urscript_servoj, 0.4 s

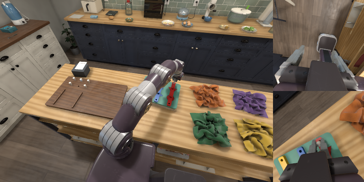R joints 116 59 14 46 1 37 0, -225 -771 101, -18 -38 -91, -89 45 -1, 16. L joints 10 -2 18 128 0 36 -10, 315 231 187, 0 0 -100, 0 -100 0, 94. Torso joints 722. Base. Head -78 51. Camera -45 -76 752, 13 -61 -78, -98 -21 0
servoj([2.0287, 1.0231, 0.2432, 0.7999, 0.0095, 0.6373, 0.0007]) # right
rq_move(211) # right
servoj([0.1696, -0.0304, 0.3077, 2.2315, 0.0020, 0.6340, -0.1713]) # left
rq_move(0) # left
set_torso([0.722])
set_base([0.000, 0.000, 0.0000])
set_head([-1.3626, 0.8957])

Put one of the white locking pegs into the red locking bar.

servoj([2.0293, 1.0406, 0.2488, 0.7947, 0.0099, 0.6187, -0.0005]) # right
rq_move(230) # right
set_base([0.000, 0.000, -0.0003])
